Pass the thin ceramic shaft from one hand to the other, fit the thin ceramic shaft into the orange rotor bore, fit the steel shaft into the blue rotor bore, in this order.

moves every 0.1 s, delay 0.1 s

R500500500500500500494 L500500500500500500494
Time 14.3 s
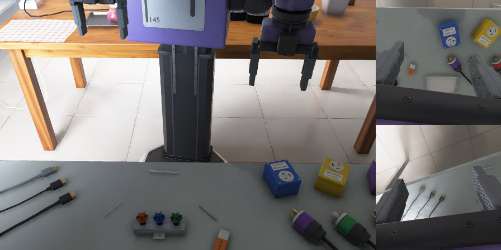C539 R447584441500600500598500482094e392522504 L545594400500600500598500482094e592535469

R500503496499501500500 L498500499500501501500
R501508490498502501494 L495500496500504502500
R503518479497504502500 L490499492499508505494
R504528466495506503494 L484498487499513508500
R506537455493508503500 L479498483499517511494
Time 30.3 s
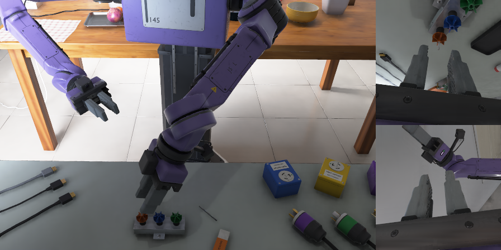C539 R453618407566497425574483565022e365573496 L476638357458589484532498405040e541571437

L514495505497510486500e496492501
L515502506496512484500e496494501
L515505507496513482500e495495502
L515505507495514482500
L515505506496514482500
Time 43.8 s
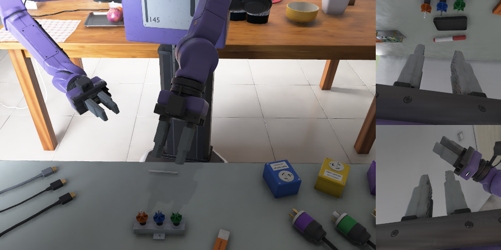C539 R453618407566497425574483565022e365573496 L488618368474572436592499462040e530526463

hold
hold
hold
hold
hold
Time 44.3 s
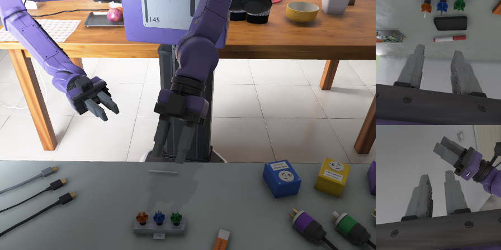C539 R453618407566497425574483565022e365573496 L488618368474572436592500462040e531526463

hold
hold
hold
hold
hold
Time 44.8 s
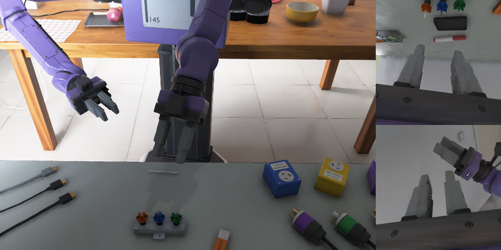C539 R453618407566497425574483565022e365573496 L488618368474572436592500462040e531526463

hold
hold
hold
hold
hold
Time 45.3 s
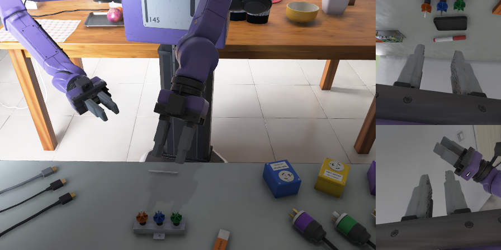C539 R453618407566497425574483565022e365573496 L488618368474572436592500462040e531526463

done
